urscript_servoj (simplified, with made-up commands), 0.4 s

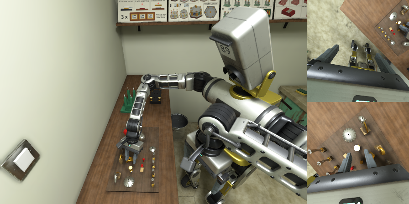R joints 83 44 -104 93 -102 52 16, 518 -174 88, 27 21 -94, 60 -80 -1, 38. L joints 119 40 -92 107 117 -100 69, 379 140 378, 0 0 -100, 0 -100 0, 110. Torso joints 478. Base. Camera 596 275 809, -36 -71 -61, -88 47 -3
right: servoj([1.4419, 0.7751, -1.8099, 1.6270, -1.7755, 0.9092, 0.2811])
right: rq_move(166)
left: servoj([2.0830, 0.6930, -1.5972, 1.8621, 2.0383, -1.7411, 1.2048])
left: rq_move(0)
set_torso([0.478])
set_base([0.000, 0.000, 0.0000])

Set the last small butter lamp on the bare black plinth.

right: servoj([1.3974, 0.6972, -1.8082, 1.5305, -1.7888, 0.8756, 0.2741])
left: servoj([2.0824, 0.6937, -1.5970, 1.8618, 2.0387, -1.7408, 1.2039])
set_base([0.000, 0.000, 0.0001])
